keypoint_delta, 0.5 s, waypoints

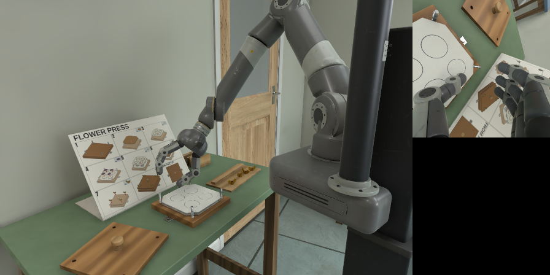R -134 367 859, -58 74 -33, -77 -63 -5, 62, tips 0 -44 176, 30 42 178, 0 41 178, -30 41 178. Base. Camera 1279, -1 27 96, 100 3 0

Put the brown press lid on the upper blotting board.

R402491378558518520535563590t500500500i500500500m500500500r500500500 B500500500
